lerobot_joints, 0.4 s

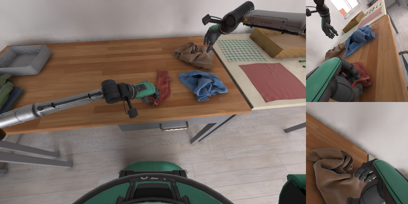R joints 107 39 -114 61 -99 40 -143, 730 -299 919, 8 -1 -100, 99 -8 9, 50, tips 15 15 125, 21 79 125, 4 79 125, -13 80 122, -28 82 110. L joints 58 50 -78 118 44 -33 18, 442 1 818, 16 -24 -96, -52 80 -29, 7, tips 16 -40 121, 21 -62 124, 4 -63 124, -13 -62 122, -28 -63 110. Torso joints 229. Base. Head 0 49. Camera 137 0 1266, 55 0 -84, 0 -100 0
{"right_j1.pos": 106.8, "right_j2.pos": 38.5, "right_j3.pos": -114.5, "right_j4.pos": 60.8, "right_j5.pos": -99.1, "right_j6.pos": 40.2, "right_j7.pos": -143.0, "right_grip.pos": 52, "right_thumb_x.pos": 14.8, "right_thumb_y.pos": 14.6, "right_thumb_z.pos": 124.6, "right_index_x.pos": 21.2, "right_index_y.pos": 79.3, "right_index_z.pos": 125.4, "right_middle_x.pos": 4.1, "right_middle_y.pos": 79.3, "right_middle_z.pos": 125.2, "right_ring_x.pos": -12.8, "right_ring_y.pos": 79.8, "right_ring_z.pos": 122.0, "right_little_x.pos": -27.7, "right_little_y.pos": 81.5, "right_little_z.pos": 109.6, "left_j1.pos": 58.4, "left_j2.pos": 50.3, "left_j3.pos": -77.6, "left_j4.pos": 118.3, "left_j5.pos": 44.2, "left_j6.pos": -32.8, "left_j7.pos": 18.3, "left_grip.pos": 7, "left_thumb_x.pos": 15.8, "left_thumb_y.pos": -40.4, "left_thumb_z.pos": 120.9, "left_index_x.pos": 20.9, "left_index_y.pos": -61.6, "left_index_z.pos": 123.7, "left_middle_x.pos": 4.1, "left_middle_y.pos": -62.9, "left_middle_z.pos": 124.1, "left_ring_x.pos": -12.6, "left_ring_y.pos": -61.6, "left_ring_z.pos": 121.7, "left_little_x.pos": -27.9, "left_little_y.pos": -63.4, "left_little_z.pos": 109.5, "t1.pos": 229.0, "forward.pos": 0.0, "left.pos": 0.0, "turn_left.pos": 0.0, "pan.pos": 0.0, "tilt.pos": 48.7}

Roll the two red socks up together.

{"right_j1.pos": 106.8, "right_j2.pos": 38.5, "right_j3.pos": -114.5, "right_j4.pos": 60.7, "right_j5.pos": -99.0, "right_j6.pos": 40.2, "right_j7.pos": -143.1, "right_grip.pos": 52, "right_thumb_x.pos": 14.9, "right_thumb_y.pos": 14.3, "right_thumb_z.pos": 124.6, "right_index_x.pos": 21.2, "right_index_y.pos": 79.5, "right_index_z.pos": 125.4, "right_middle_x.pos": 4.1, "right_middle_y.pos": 79.3, "right_middle_z.pos": 125.2, "right_ring_x.pos": -12.8, "right_ring_y.pos": 80.0, "right_ring_z.pos": 122.0, "right_little_x.pos": -27.6, "right_little_y.pos": 81.1, "right_little_z.pos": 109.5, "left_j1.pos": 56.0, "left_j2.pos": 51.0, "left_j3.pos": -76.8, "left_j4.pos": 118.1, "left_j5.pos": 41.3, "left_j6.pos": -28.6, "left_j7.pos": 18.9, "left_grip.pos": 0, "left_thumb_x.pos": 16.4, "left_thumb_y.pos": -46.0, "left_thumb_z.pos": 119.3, "left_index_x.pos": 21.0, "left_index_y.pos": -55.9, "left_index_z.pos": 122.9, "left_middle_x.pos": 4.0, "left_middle_y.pos": -59.0, "left_middle_z.pos": 123.3, "left_ring_x.pos": -12.6, "left_ring_y.pos": -59.1, "left_ring_z.pos": 121.7, "left_little_x.pos": -27.9, "left_little_y.pos": -60.4, "left_little_z.pos": 109.5, "t1.pos": 229.0, "forward.pos": 0.0, "left.pos": -0.1, "turn_left.pos": 0.0, "pan.pos": -0.2, "tilt.pos": 48.6}
